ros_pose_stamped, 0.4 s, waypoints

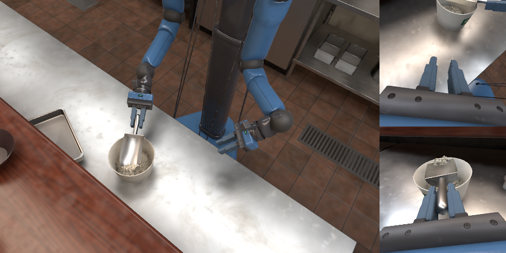R 494 -24 122, 81 52 -28, 55 -83 5, 21. L 390 290 159, 56 -56 -61, -71 -71 0, 24. Camera 896 477 1037, -47 -31 -83, -61 79 6
right_pose: {position: {x: 0.4940, y: -0.0241, z: 0.1224}, orientation: {x: -0.761, y: -0.247, z: -0.580, w: 0.154}}
right_gripper: {position: 0.0214}
left_pose: {position: {x: 0.3896, y: 0.2904, z: 0.1593}, orientation: {x: 0.830, y: -0.344, z: 0.405, w: 0.170}}
left_gripper: {position: 0.0240}

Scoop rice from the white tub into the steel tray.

right_pose: {position: {x: 0.4880, y: -0.0280, z: 0.1231}, orientation: {x: -0.725, y: -0.229, z: -0.626, w: 0.174}}
right_gripper: {position: 0.0000}
left_pose: {position: {x: 0.3895, y: 0.2903, z: 0.1594}, orientation: {x: 0.830, y: -0.344, z: 0.405, w: 0.170}}
